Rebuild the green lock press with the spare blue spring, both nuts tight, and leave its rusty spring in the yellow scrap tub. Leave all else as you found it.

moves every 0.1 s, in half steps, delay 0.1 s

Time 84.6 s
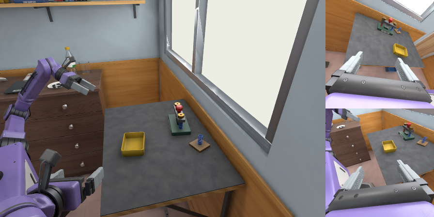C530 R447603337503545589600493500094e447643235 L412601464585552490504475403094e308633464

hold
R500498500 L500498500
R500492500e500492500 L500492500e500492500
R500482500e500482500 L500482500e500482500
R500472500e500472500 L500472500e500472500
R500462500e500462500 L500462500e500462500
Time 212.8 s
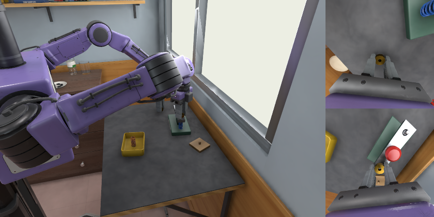C530 R519621435500600500579500562026e499544357 L495642486500600500462500407026e436535457

R500500500500648500500
R500500500500650500500
R500500500500650500500
R500500500500650500500
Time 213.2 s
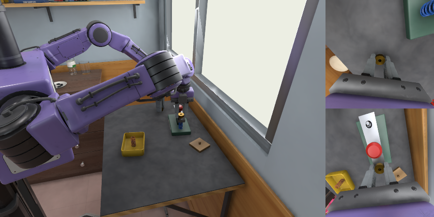C530 R519621435500600500600500495026e498543357 L495642486500600500462500407026e436535457

R500500500500648500500
R500500500500648500500
R500500500500648500500
R500500500500648500500e495492507
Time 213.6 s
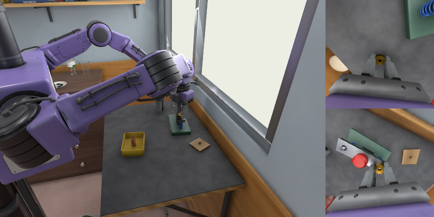C530 R519621435500600500564500423026e498543357 L495642486500600500462500407026e435535457

R500500500500648500500
R500500500500650500500
R500500500500650500500
R500500500500650500500
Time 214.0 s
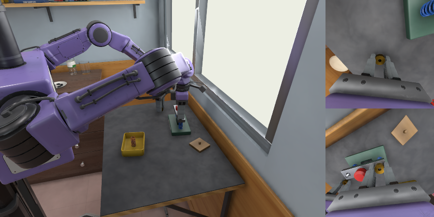C530 R519621435500600500487500401026e498542358 L495642486500600500462500407026e435535457

R500500500500648500500
R501500499500648500500
R501500499500648500500
R501500499500648500500
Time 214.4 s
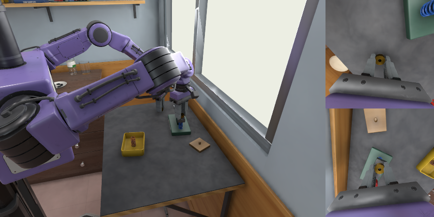C530 R519621435500600500419500442026e497542358 L495642486500600500462500407026e435535457

R501500499500648500500
R500500500500642500500e494492505
R500500500500604500500
hold
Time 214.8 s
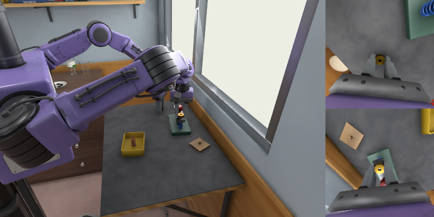C530 R519621435500600500403500524026e497541359 L495642486500600500462500407026e435535457

hold
R500500500500506500500
hold
hold
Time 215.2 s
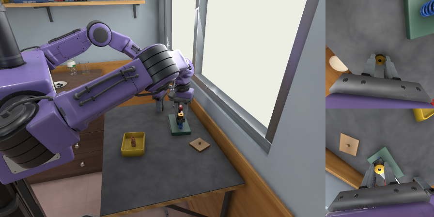C530 R519621435500600500406500534026e496540359 L495642486500600500462500407026e435535457

R500500500500500500510
R500500500500500500509
hold
hold
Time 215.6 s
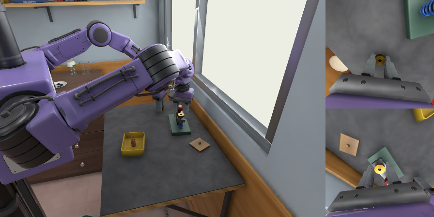C530 R519622435500600500406500534035e496540359 L495642486500600500462500407026e436535457

R499500499500476500500
R499500499500432500500
R500500500500390500500
R500498500500364500500
R500498500500356500500
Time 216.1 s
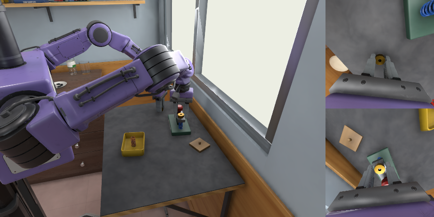C530 R519622435500600500400500507035e497541359 L495642486500600500462500407026e435535457

R501498499500352500500
R500500500500352500500
R500500500500352500500
R500500500500352500500
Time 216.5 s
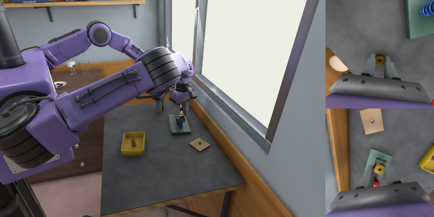C530 R519621435500600500433500425035e498542358 L495642486500600500462500407026e435535457

R500500500500352500500
R500500500500352500500
R500500500500352500500
R500500500500350500500e500500500
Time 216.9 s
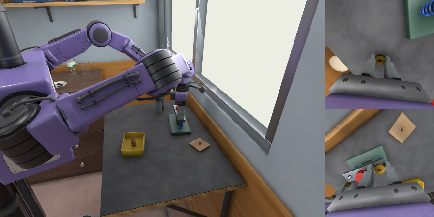C530 R519621435500600500499500400035e498543358 L495642486500600500462500407026e435535457

R500500500500350500500
R500500500500350500500
R500500500500352500500
R499500499500352500500
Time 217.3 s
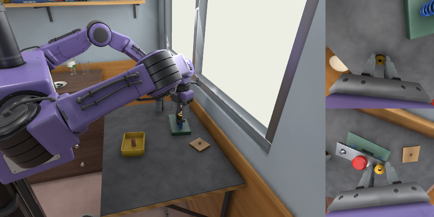C530 R519621435500600500573500431035e498543358 L495642486500600500462500407026e436535457

R500500500500352500500
R500500500500352500500
R500500500500352500500
R500500500500352500500
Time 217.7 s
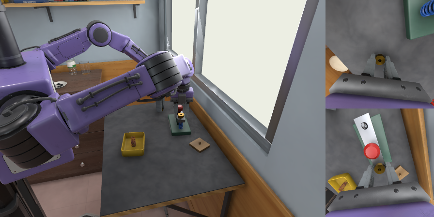C530 R519621435500600500600500506035e498544357 L495642486500600500462500407026e436535457

R500500500500350500500
R500500500500350500500
R500500500500352500500
R500500500499352501500
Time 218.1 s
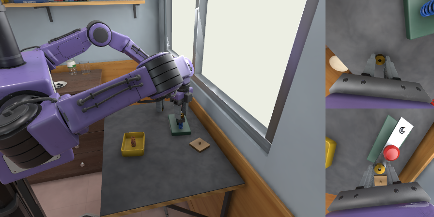C530 R519621435500600500563500578035e499544357 L495642486500600500462500407026e436535457

R500500500499352501500
R500498500500352500500
R499498499500352500500e499494501
R499498499500376500500
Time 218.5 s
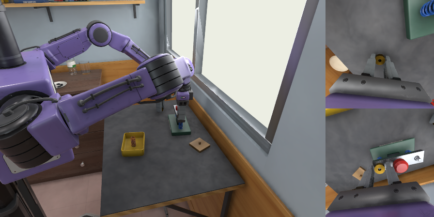C530 R519622435500600500476500597035e499545357 L495642486500600500462500407026e436535457

R500500500500418500500
hold
hold
R500500500500498500480
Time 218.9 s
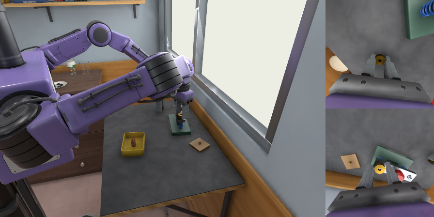C530 R519621435500600500437500577035e499544357 L495642486500600500462500407026e436535457

hold
hold
hold
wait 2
R500500500500546500500
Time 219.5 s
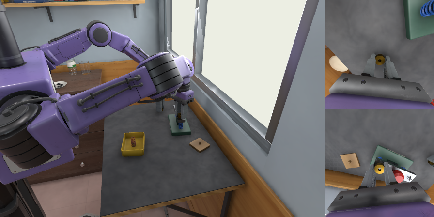C530 R519621435500600500436500577026e499544357 L495642486500600500462500407026e436535457

R500500500500592500500
R500500500500630500500
R500500500500642500500
R500500500500646500500
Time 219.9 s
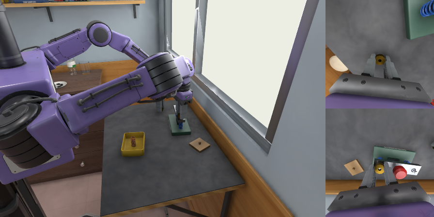C530 R519621435500600500468500595026e499544357 L495642486500600500462500407026e436535457

R500500500500648500500
R500500500500650500500
R500500500500650500500
R500500500500650500500e497494503
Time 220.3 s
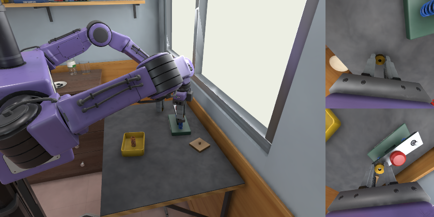C530 R519622435500600500547500588026e499544357 L495642486500600500462500407026e436535457

R500500500500648500500
R500500500500648500500
R500500500500648500500
R500500500500648500500
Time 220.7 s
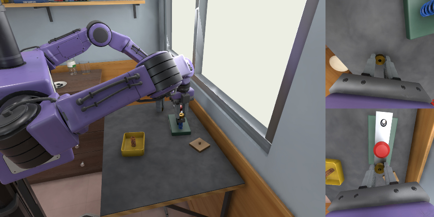C530 R519622435500600500597500525026e498544357 L495642486500600500462500407026e436535457

R500500500500650500500
R500500500500650500500
R500500500500650500500
R501500501500648500500
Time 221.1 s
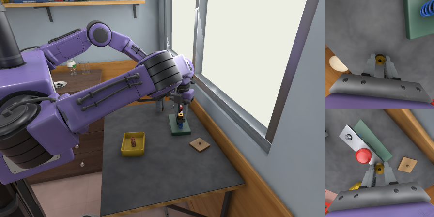C530 R519622435500600500584500446026e498543357 L495642486500600500462500407026e435535457

R501500501500648500500e496492504
R501500501500648500500
R501500501500650500500
R500500500500650500500
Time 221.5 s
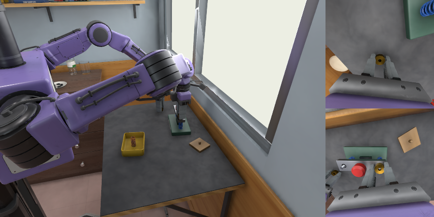C530 R519622435500600500518500402026e498543358 L495642486500600500462500407026e436535457

R500500500500650500500
R501500499500648500500
R501500499500648500500
R501500499500648500500
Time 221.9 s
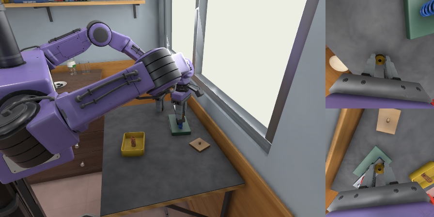C530 R519622435500600500440500420026e498542358 L495642486500600500462500407026e436535457

R501500499500650500500
R501500499500650500500e494492505
R501500499500642500500
R500500500500604500500
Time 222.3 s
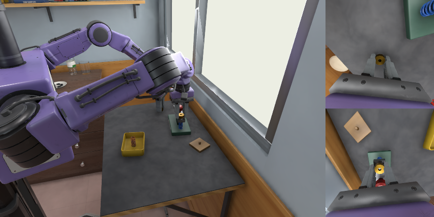C530 R519622435500600500401500490026e497542358 L495642486500600500462500407026e436535457

hold
hold
hold
R500500500500502500500
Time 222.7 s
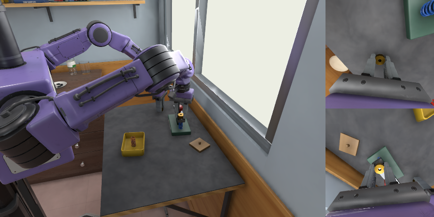C530 R519622435500600500406500534026e497541359 L495642486500600500462500407026e435535457

hold
hold
R500500500500500500510
R500500500500500500509
hold
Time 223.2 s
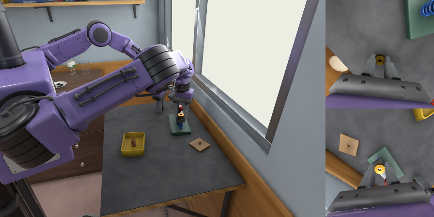C530 R519622435500600500406500535036e497541359 L495642486500600500462500407026e436535457

hold
R499500499500478500500
R499500499500438500500
R500500500500400500500
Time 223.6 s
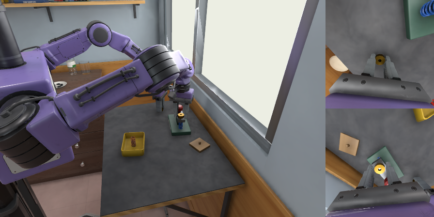C530 R519622435500600500405500530035e497541359 L495642486500600500462500407026e435535457

R500498500500376500500
R500498500500368500500
R501500499500366500500
R500500500500366500500
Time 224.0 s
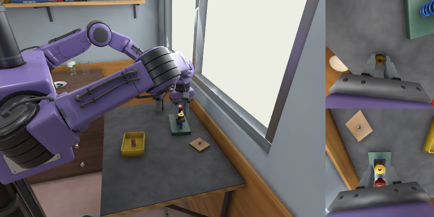C530 R519622435500600500406500465035e497542358 L495642486500600500462500407026e435535457

R500500500500366500500
R500500500500364500500
R500500500500364500500
R500500500500364500500
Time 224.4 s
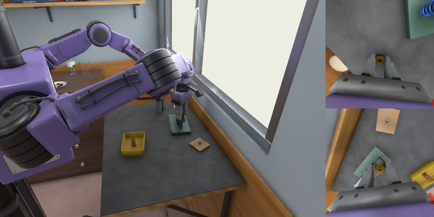C530 R519622435500600500463500407035e498543358 L495642486500600500462500407026e435535457

R500500500500366500500
R500500500500366500500
R499500499500366500500e500498500
R499500499500388500500
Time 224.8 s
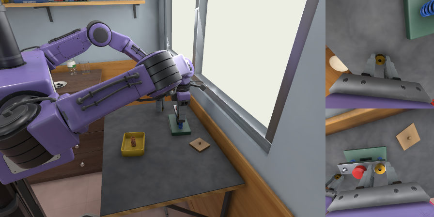C530 R519622435500600500527500404035e498543358 L495642486500600500462500407026e435535457

R500500500500426500500
hold
hold
R500500500500498500480
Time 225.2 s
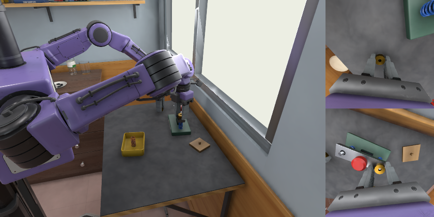C530 R519622435500600500564500423035e498543358 L495642486500600500462500407026e436535457

hold
hold
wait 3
R500500500500544500500
R500500500500588500500
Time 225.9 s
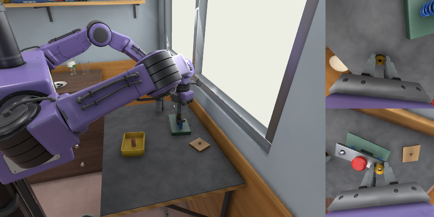C530 R519622435500600500564500423026e498543358 L495642486500600500462500407026e436535457

R500500500500626500500
R500500500500638500500
R500500500500642500500
R500500500501644499500
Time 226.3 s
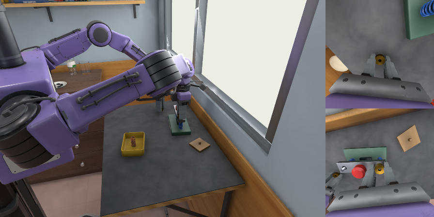C530 R519622435500600500504500400026e498543358 L495642486500600500462500407026e436535457

R500500500500644500500e496490501
R500500500500644500500
R500500500500644500500
R500500500500640500500
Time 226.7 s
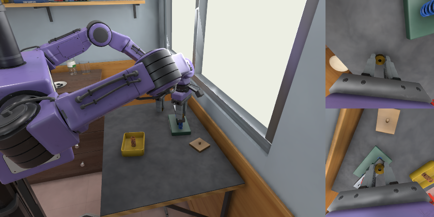C530 R519622435500600500439500421026e498542358 L495642486500600500462500407026e436535457

R500500500500624500500
R500500500500604500500
R500498500500584500500
R500498500500568500500
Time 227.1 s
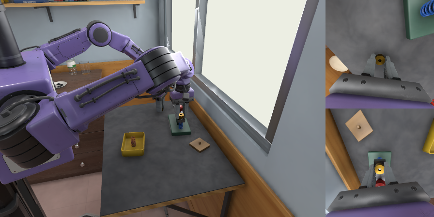C530 R519622435500600500402500480026e497541358 L495642486500600500462500407026e436535457

R500498500500546500500
hold
hold
hold
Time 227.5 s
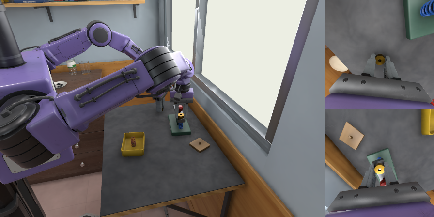C530 R519622435500600500400500509027e497541358 L495642486500600500462500407026e436535457

hold
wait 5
R500498500500502500511
hold
hold
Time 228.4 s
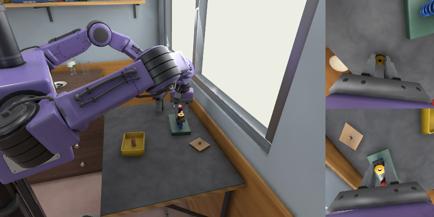C530 R519622435500600500401500510038e497541358 L495642486500600500462500407026e436535457

hold
L500498500
L500492500
R500496500 L504478496500502500500
R500486500 L512460487500504500500
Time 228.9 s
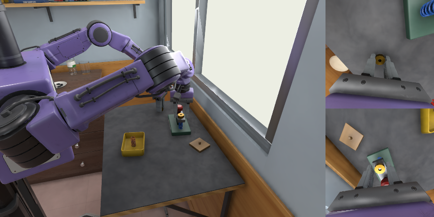C530 R519622435500600500401500511038e497541358 L495642486500600500462500407026e436535457

R500472500 L528438468500508500500
R500456500 L549420444500514500500
R494444490503492497500 L570406422500518500500
R482438473507480493500 L585400406500524500500
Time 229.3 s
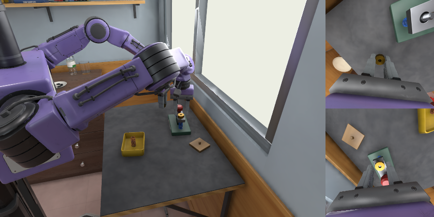C530 R519616435500600501400500510038e497538357 L501630479500600500456500410026e435530452

R466440450512460487500 L587404405500524500500
R448446426517438480500 L576416414500522500500
R436452410520424474500 L558436433500516500500
R428458403520418471500 L537458457500510500500
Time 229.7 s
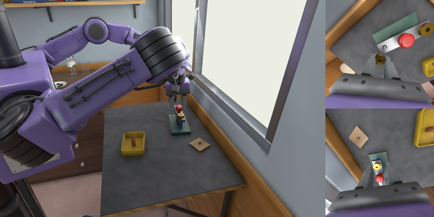C530 R514608427507599508401508488038e498530347 L513617466500600500446500416026e437530446

R432464414517426471500e491450369 L521478476
R443474430513438475500
R459482451507456481500
R475490469505472488500
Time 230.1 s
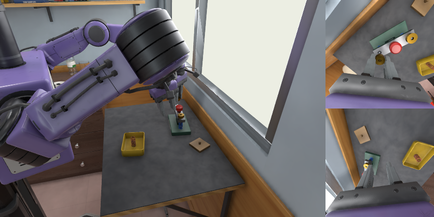C530 R504602414517596522416526453038e497521325 L516613461500600500444500417026e439532444

R487494482
R495498491500494497500
hold
hold
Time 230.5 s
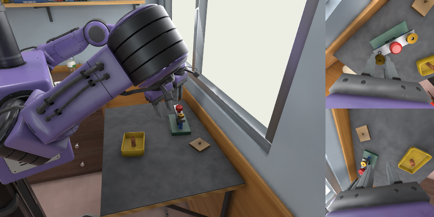C530 R501601411519595525422530445038e496520319 L517613461500600500444500417026e439532444

hold
hold
L500506500500490500500
L499516499500482500500
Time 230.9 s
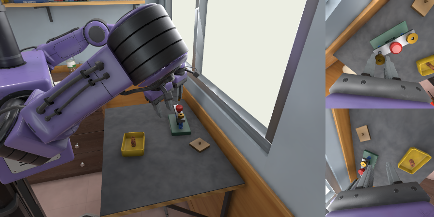C530 R501601411519595525422530445038e496520319 L516613461500600500444500417026e439532444

L499524499500474500500
L499528499500472500500
L500526500500478500500
L500526500
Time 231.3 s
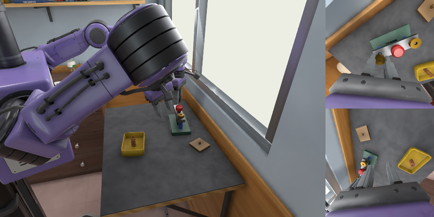C530 R501601411519595525422530445038e496520319 L516617461500600500455500411026e439533443

L500522500
L500518500
hold
hold
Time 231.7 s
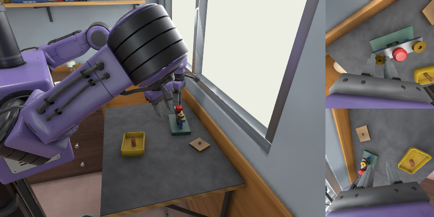C530 R501601411519595525422530445038e496520319 L516621461500600500459500409026e440535443

hold
hold
L500504500500544500500
L500504500500588500500
L501504501500624500500
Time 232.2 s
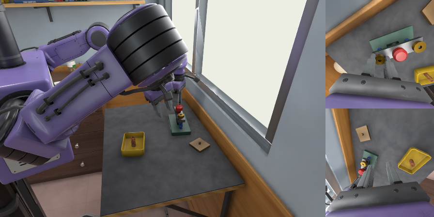C530 R501601411519595525422530445038e496520319 L516621461500600500450500413026e440536444

L501504501500638500500e492504534
L501504501500642500500
L501504501500644500500
L501504501499644501500
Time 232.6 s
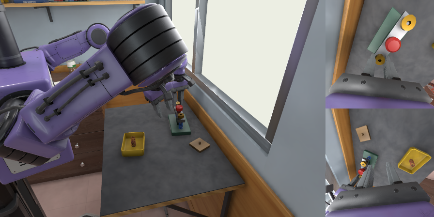C530 R501601411519595525422530445038e496520319 L517621462500600501405500470026e439536449

L501504499499644501500
L501504499500642500500
L501504499499642501500
L501504499499644501500
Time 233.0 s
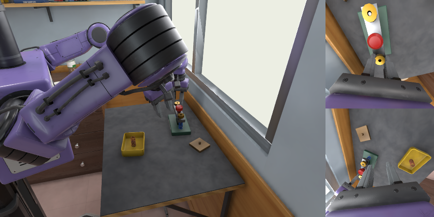C530 R501601411519595525422530445038e496520319 L517621462500600500407500537026e439537452

L501504499499644501500
L500504497500644500500
L499504499500644500500e494516529
L499504499500644500500
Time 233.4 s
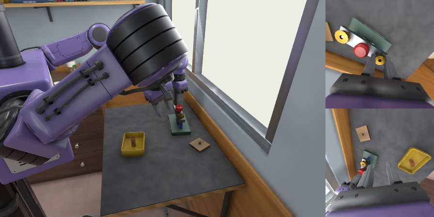C530 R501601411519595525422530445038e496520319 L517621461500600500469500595026e438539456

L499504499500644500500
L499504499500644500500
L499504499500644500500
L499504499500644500500
